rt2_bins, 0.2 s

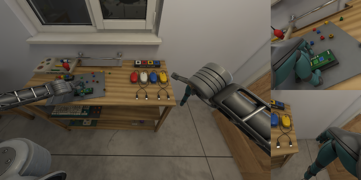R 578 39 236, 0 0 -100, 100 0 0, 96, tips 15 -12 123, 21 106 124, 4 106 125, -13 107 122. L 309 631 17, 15 -8 -99, -60 -80 -3, 31, tips 15 -15 108, 16 -80 108, 6 -43 72, -10 -41 64. Camera 216 49 627, 46 40 -80, 66 -76 0

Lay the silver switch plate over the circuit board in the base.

0 128 128 128 128 128 128 0 128 128 128 128 128 128 128 128 128 128 128 128 128 128 138 128 128 128 172 128 128 128 128 129 128 128 128 129 128 129 129
